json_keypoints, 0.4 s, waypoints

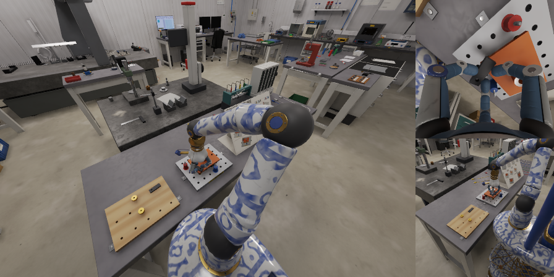R 363 -123 90, 0 2 -100, 40 -92 -2, 24, tips 0 -22 133, 18 11 131, -14 10 132. Base. Camera 5 100 684, 57 -45 -68, -62 -79 0
{"arm": {"points": [363.6, -124.7, 210.4, 354.5, -102.8, 90.7, 371.9, -142.9, 90.0], "thumb": [0.0, -21.7, 132.7], "index": [17.7, 11.3, 131.3], "middle": [-14.1, 9.5, 131.7]}, "base": [0.0, 0.0, 0.000]}

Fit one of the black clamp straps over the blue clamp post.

{"arm": {"points": [349.8, -210.5, 215.5, 348.2, -195.3, 95.6, 350.6, -224.0, 95.4], "thumb": [0.0, -14.8, 129.3], "index": [17.7, 8.3, 130.3], "middle": [-11.1, 1.5, 127.7]}, "base": [0.2, -0.2, 0.000]}
